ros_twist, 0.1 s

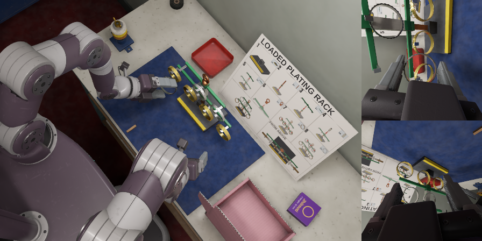R 387 -54 196, 58 26 -77, -66 71 -25, 80. L 479 182 152, 76 -31 -57, -53 22 -82, 64. Base. Camera 165 -273 1387, 21 26 -94, 78 -62 1

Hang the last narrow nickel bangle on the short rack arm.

right_twist: {linear: {x: 0.000, y: 0.000, z: 0.000}, angular: {x: 0.00, y: 0.00, z: 0.00}}
right_gripper: {position: 0.080}
left_twist: {linear: {x: 0.001, y: -0.001, z: 0.052}, angular: {x: 0.34, y: -0.48, z: -0.38}}
left_gripper: {position: 0.052}
cmd_vel: {linear: {x: 0.000, y: 0.000}, angular: {z: 0.00}}
